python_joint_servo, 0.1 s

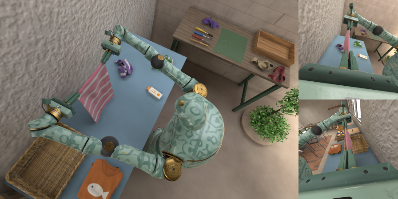R joints 112 12 -86 12 -57 115 -115, 668 -111 448, 0 96 -27, 100 0 -1, 4. L joints 113 13 -87 7 -60 123 -121, 662 144 451, 0 -97 -26, -100 0 1, 4. Torso joints 275. Base. Camera 256 322 1148, 9 -43 -90, -90 -43 12
right.servo_j([1.960, 0.217, -1.497, 0.210, -1.002, 2.010, -2.013])
right.gripper.move(0.004)
left.servo_j([1.968, 0.233, -1.519, 0.126, -1.054, 2.151, -2.119])
left.gripper.move(0.004)
torso.move(0.275)
base.move(0.000, 0.000, 0.000)

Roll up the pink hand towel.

right.servo_j([1.960, 0.214, -1.499, 0.202, -1.004, 2.016, -2.017])
right.gripper.move(0.001)
left.servo_j([1.969, 0.225, -1.523, 0.108, -1.059, 2.166, -2.132])
left.gripper.move(0.000)
